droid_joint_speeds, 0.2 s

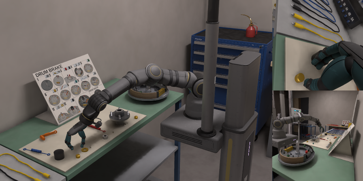R joints -46 66 47 50 -69 48 44, 348 585 926, 0 0 -100, 67 75 0, 29, tips 12 19 104, 20 60 106, 5 61 106. Torso joints 548. Base. Camera -597 1422 1689, 55 -74 -38, -81 -58 -3

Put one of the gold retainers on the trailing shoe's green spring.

[0.01, 0.02, -0.03, 0.05, -0.03, -0.06, 0.05, 0.64, 0.000, 0.000, 0.000, 0.000, 0.000, 0.000, 0.000, 0.000, 0.000, 0.000, 0.000, 0.000, 0.00]
